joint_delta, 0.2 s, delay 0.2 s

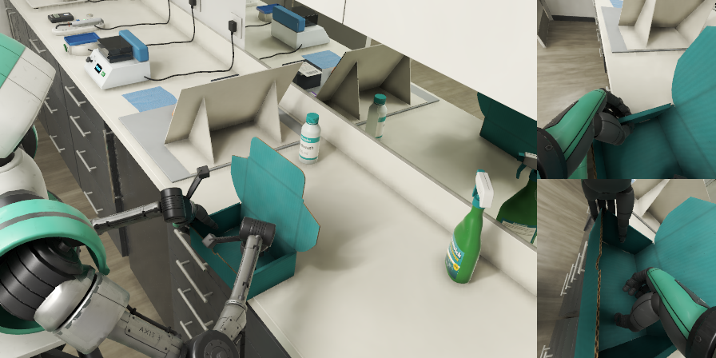R joints 43 30 -55 92 58 -58 -23, 497 -31 18, 10 -3 -99, 42 91 1, 45, tips 15 16 124, 21 76 125, 4 76 126, -13 77 122, -27 78 110. L joints 10 5 -33 110 -32 -101 134, 469 117 42, 64 -18 -75, 4 -96 26, 5, tips 17 -39 122, 21 -58 124, 4 -61 124, -12 -62 121, -28 -61 109. Torso joints 361. Base. Camera -33 -843 956, 47 67 -58, 84 -54 5

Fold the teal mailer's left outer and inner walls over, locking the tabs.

R494497496486500508491496t501504500i500500500m500500500l500500500 L544506418418399456489495t506483493i500508497m500506498r500504499l501503499 B500500500
